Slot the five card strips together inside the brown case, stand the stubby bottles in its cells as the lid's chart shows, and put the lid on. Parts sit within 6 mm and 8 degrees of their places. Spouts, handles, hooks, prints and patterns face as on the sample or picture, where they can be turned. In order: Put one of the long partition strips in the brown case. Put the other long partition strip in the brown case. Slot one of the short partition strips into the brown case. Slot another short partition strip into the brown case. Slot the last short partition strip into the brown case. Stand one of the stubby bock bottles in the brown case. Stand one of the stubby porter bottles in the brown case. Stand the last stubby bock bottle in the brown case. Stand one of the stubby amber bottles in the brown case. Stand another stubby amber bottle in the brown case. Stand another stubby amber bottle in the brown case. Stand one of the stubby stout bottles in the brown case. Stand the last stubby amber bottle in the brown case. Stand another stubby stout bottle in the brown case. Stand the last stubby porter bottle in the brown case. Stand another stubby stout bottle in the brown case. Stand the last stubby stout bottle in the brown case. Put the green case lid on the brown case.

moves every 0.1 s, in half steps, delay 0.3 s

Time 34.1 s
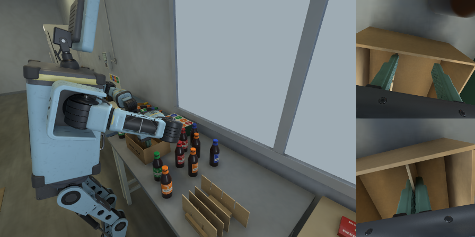C525 R448655474500600500423500436003e488586409 L423646515509599509576487564056e365577562

hold
hold
R500494500
R500482500 L500504500
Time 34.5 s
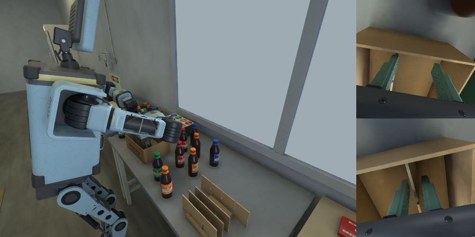C525 R448655474500600500423500436022e488586409 L423646515509599509576488564056e365577562

R502460501
R502434501
R505414497
R508404492
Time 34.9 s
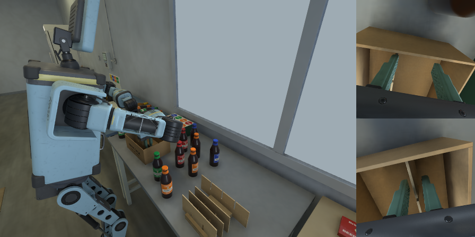C525 R448652474500600500423500436022e489586409 L423646515509599509576488564056e365577562

R523416475
R546440452
R563468436e527468416
R571492428500502500500e520476402
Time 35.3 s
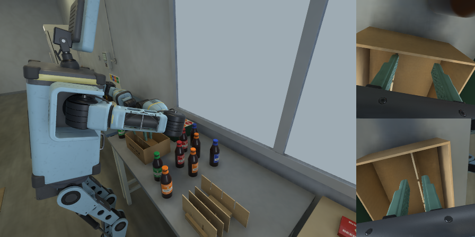C525 R450633472500600500424500436022e492578409 L423646515509599509576488564056e365577562

R572506424
R575510423
R575510423
R575510423498502499500
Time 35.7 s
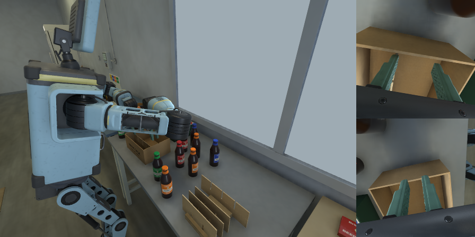C525 R463628458500600500423500436022e497571392 L423646514509599509576488564056e365577562

R575510423
R575510423
R575510423
R574510425500502500500e474478427
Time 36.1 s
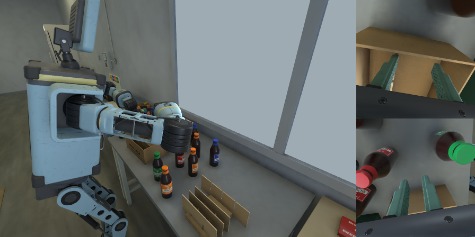C525 R479630442500600500422500437022e496568369 L423646515509599509576488564056e365577562

R574510425e474476437
R575510423498502499500
R575510423
R573510422
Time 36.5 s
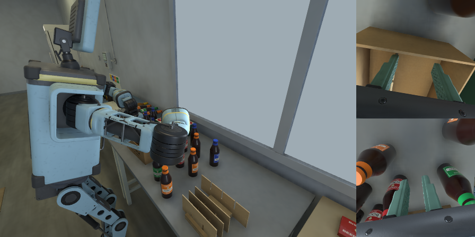C525 R496632425500600500422500438022e491565351 L423646514509599509576488564056e365577562

R575510423
R574510425500502500500
R574510425
R572510424
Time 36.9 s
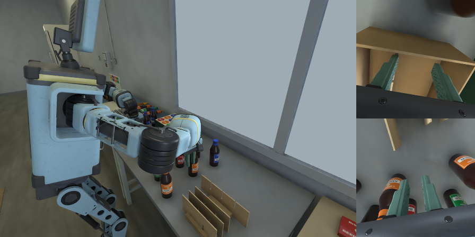C525 R512634409500600500421500438022e485562340 L423646515509599509576488564056e365577562

R573510422
R575510423498502499500
R574510425
R574510425
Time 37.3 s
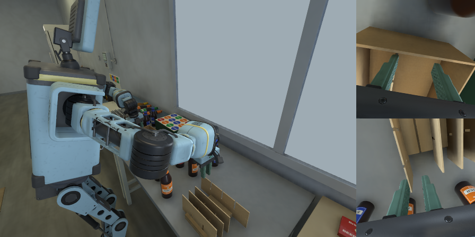C525 R528637392499600500421500439022e482560335 L423646515509599509576488564056e365577562

R571508428e510500515
R564508432
R551506448
R534506466500502500500
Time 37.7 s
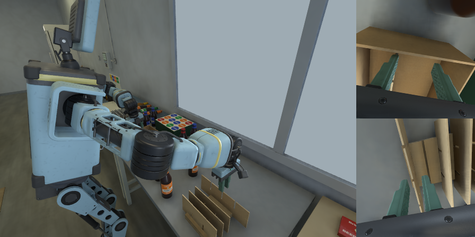C525 R544639376499600500420500440022e482561335 L423646515509599509576488564056e365577562

R519502482
R506500491
hold
R500500500
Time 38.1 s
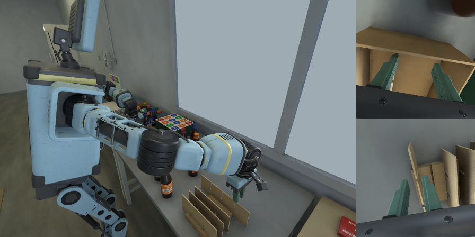C525 R554640366500600501420500440022e485562340 L423646515509599509576488564056e365577562

hold
R500508500
R500520500
R500536500
R500554500
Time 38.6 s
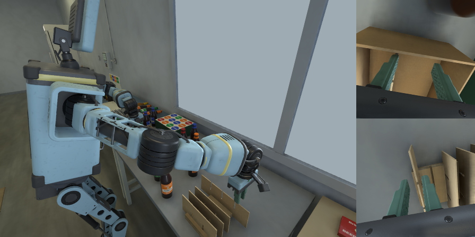C525 R554640365500600500420500440022e485563340 L423646515509599509576488564056e365577562

R500556500
R500544500
R500524500
R500510500
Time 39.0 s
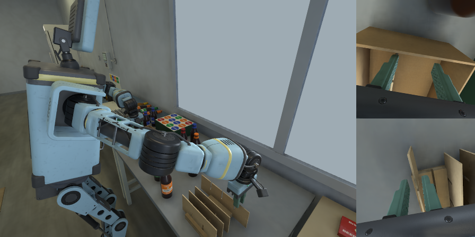C525 R554647365500600500420500440022e486566342 L423646515509599509576488564056e365577562

hold
hold
R500500500498498499495
hold
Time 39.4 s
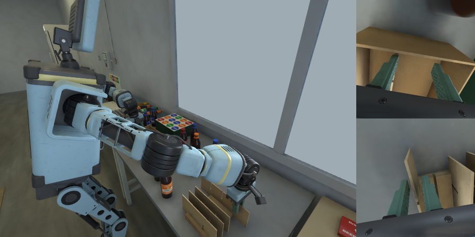C525 R554654365500600500420500440022e487568344 L423646515509599509576488564056e365577562

R502500501500500500495
hold
R499500502500500500497
hold
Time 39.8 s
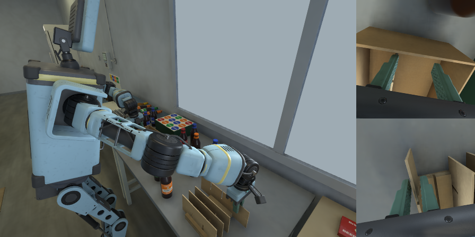C525 R554654365500600500420500440012e487568344 L423646515509599509576488564056e365577562

R500500500500500500497
hold
R500500500
hold
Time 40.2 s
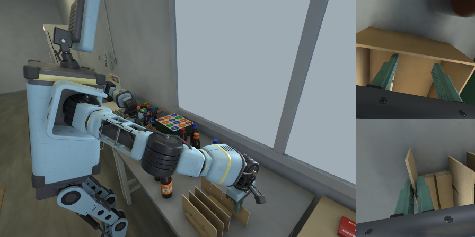C525 R554654365500600500420500440003e487568344 L423646515509599509576488564056e365577562

R500500500500500500497
hold
hold
R500488500500500500505
R500470500
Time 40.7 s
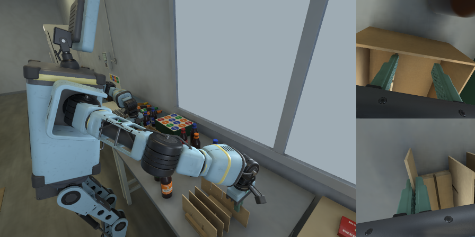C525 R554654365500600500420500440003e487568344 L423646515509599509576488564056e365577562

R502442501
R499420502
R496402507500502500500
R490396516
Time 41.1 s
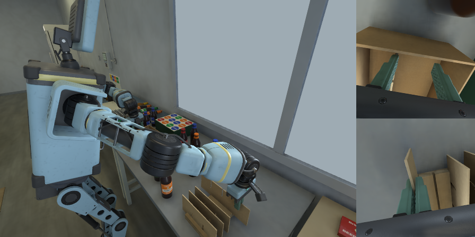C525 R554649365500600500420500440003e486567343 L423646515509599509576488564056e365577562

R479400532
R466410549499502502500
R456426563
R451438574502502501500e496480493
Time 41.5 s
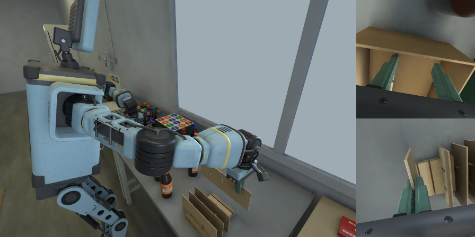C525 R553628368501600500420501440003e483560337 L423646515509599509576487564056e365577562

R445452582502502501500
R440464585
R439474587500502500500
R441480590500504500500
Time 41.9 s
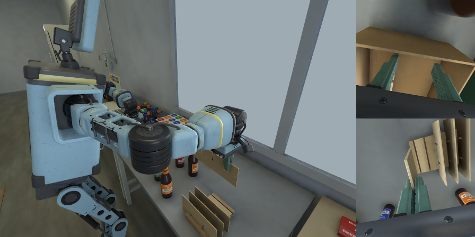C525 R543612382501600500419501441003e482556334 L423646514509599509576488564056e365577562

R438488591
R438494593501502502500
R436498592e524498540
R436500590502502501500
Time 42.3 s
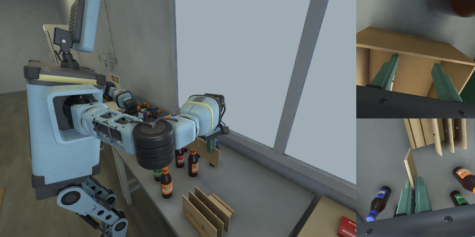C525 R529607400501600499418500443003e484555337 L423646515509599509576487564056e365577562

R436502590
R436506590
R438502591500502500500
R438502593502504501500e528502574
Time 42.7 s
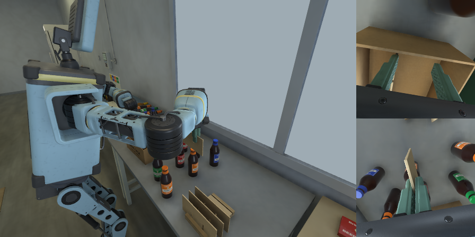C525 R515606420501600500417500444003e489555346 L423646515509599509576487564056e365576562

R436504592e526500582
R436502590e522502587
R436502590500502500500e517504592
R438502591e510504594
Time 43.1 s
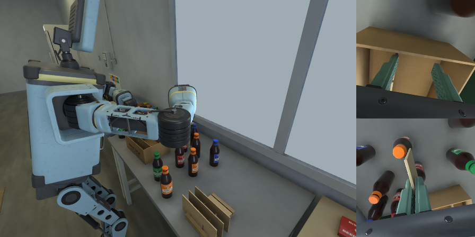C525 R501607440500600500416500446003e495557361 L423646515509599509576488564056e365577562

R436504590e505504597
R434504590
R435502588502502501500
R433502586
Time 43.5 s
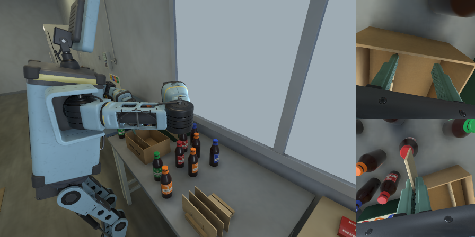C525 R487608459500600499415500447003e499557380 L423646515509599509576487564056e365577562

R434516582
R438532574e475514584
R457554553e478522558
R478570529
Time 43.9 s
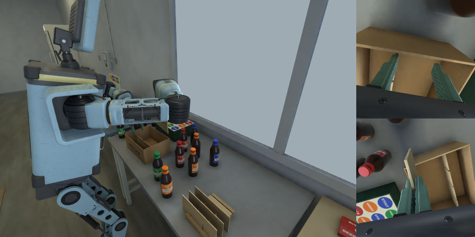C525 R473609478500600500415500447003e497559402 L423646515509599509576488564056e365577562

R493564511
R498540501
R500518500
hold
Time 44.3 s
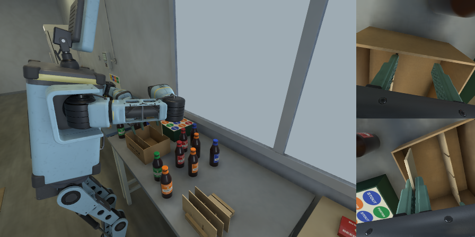C525 R464621488500600500415500447003e493564415 L423646515509599509576488564056e365577562

hold
hold
R498510501500498500500
R496520501498498499500
R496530501
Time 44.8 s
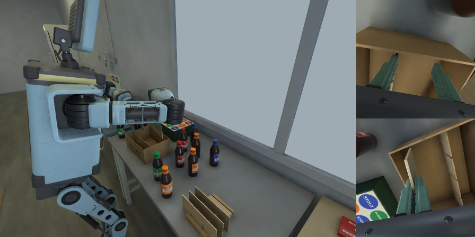C525 R464624488500600500415500447003e492567416 L423646515509599509576487564056e365577562

R500536500498500499500
R500550500
R500560500
R500568500
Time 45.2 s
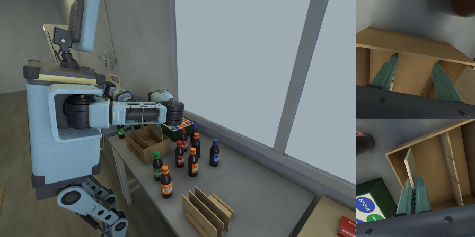C525 R464629488500600499415500447003e491569416 L423646515509599509576488564056e365577562

R500570500500498500500e491528502
R500564500500494500500
R500552500500488500500
R497536497500488500500
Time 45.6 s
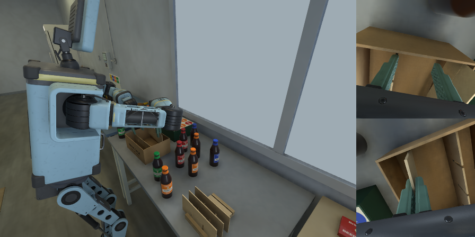C525 R464642488500600498415500447003e490575417 L423646514509599509576488564056e365577562

R493522494500490500500
R488510491502490499500
R485504488500492500500
R485502488500494500500
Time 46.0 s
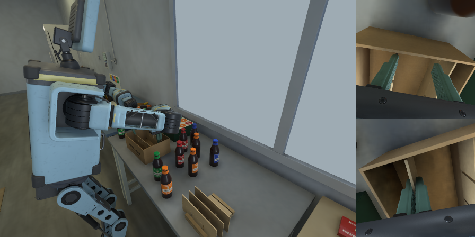C525 R463653487501600498420499441003e488580417 L423646515509599509576488564056e365577562

R489500489500494500500
R493500494
R499500498
hold
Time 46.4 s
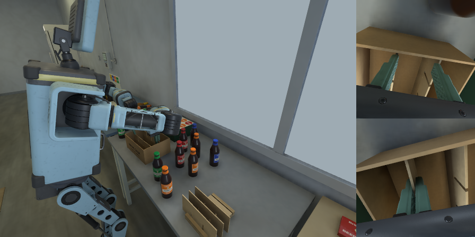C525 R460653485501600499423500436003e488581416 L423646515509599509576488564056e365577562

hold
R501506502 L502504501498500501500
R503510503 L502506501494500507500
L502508501491500510500
L502508501488500513500
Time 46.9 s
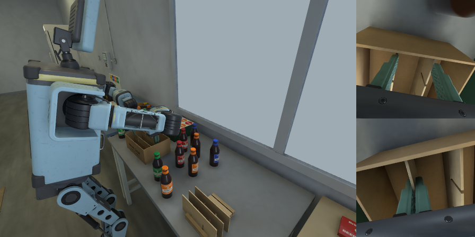C525 R460654484501600499424500435003e488581415 L423647515509599509576488564056e365577562

R500502500 L500510500491502510500
L500510500495500505500
L500508500497500503500
hold
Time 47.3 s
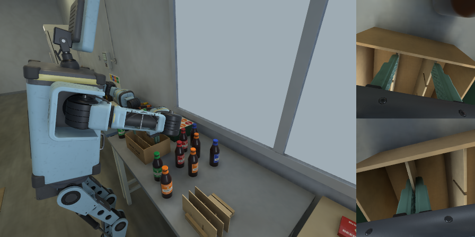C525 R460655485501600499424500435003e488581416 L424647515500600501576499564056e365577562

hold
R500502500500500500519 L500508500500500500500
hold
hold
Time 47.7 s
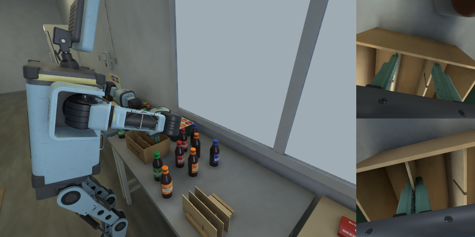C525 R460655485501600499424500435003e488582416 L424647515499600500577501564056e366577562

hold
R502496501
R502486501
R500472500
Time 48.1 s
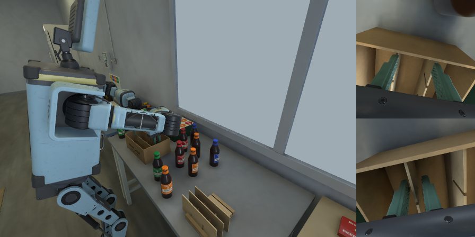C525 R460655484501600499424500435022e488582416 L424647515499600500577501564056e366577562

R499444502
R502420501
R508404492e522446489
R515404477e525442476
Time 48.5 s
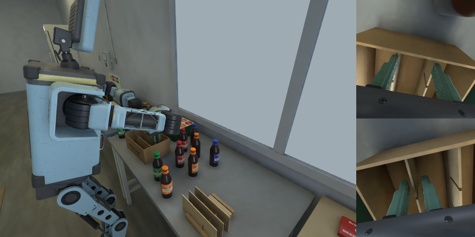C525 R460651484501600499424500435022e489580415 L424647515499600500577501564056e366577562

R530420450
R543442427
R553464413499502502500
R556480407
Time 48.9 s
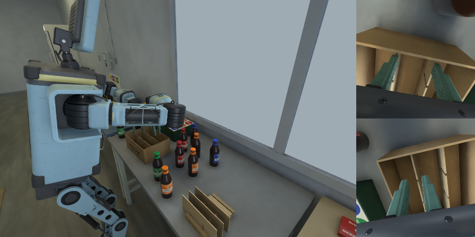C525 R462630481501600499424501435022e493570412 L424647515499600500577501564056e366577562

R556494407
R557502406498502499500
R557508406e494486393
R557510406
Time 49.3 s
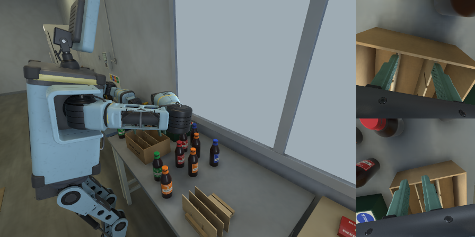C525 R474623462501600500423500436022e498565392 L424647515499600500577501564056e366577562

R554512407500502500500
R555516405
R557518406
R556520407500502500500
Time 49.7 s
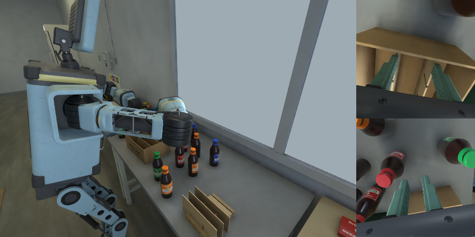C525 R486625441501600499422500437022e497562369 L424647515499600500577501564056e366577562

R556522407
R556520407498502499500
R554520407
R554520407
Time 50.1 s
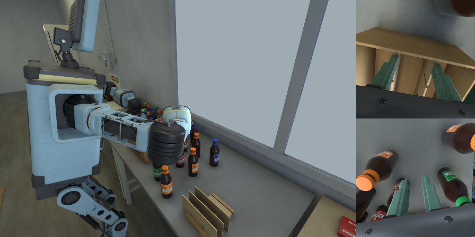C525 R498629421501600500422500438022e490561348 L424647515499600500577501564056e366577562

R555522405499502502500
R556520407
R556520407
R554520409
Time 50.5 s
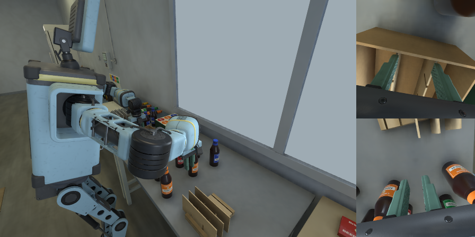C525 R510633401500600500421500439022e481559334 L424647515499600500577501564056e366577562

R551520412
R546516423500502500500
R534512445
R520508466
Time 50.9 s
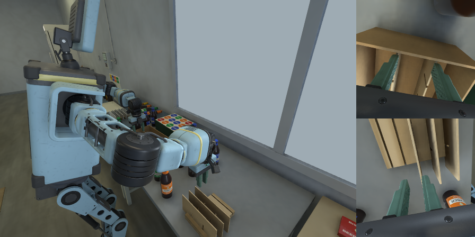C525 R522638381500600500421500439022e475557326 L424647515499600500577501564056e366577562

R508504486
hold
hold
hold
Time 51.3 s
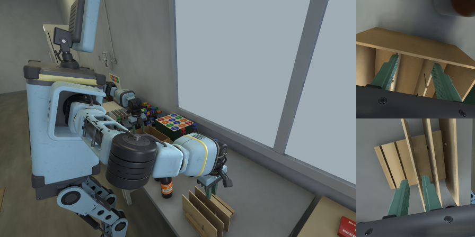C525 R528640370500600500420500440022e473557325 L424647515499600500577501564056e366577562

R502500501
R502506501
R500518500
R498536499
R498554499
R500556500
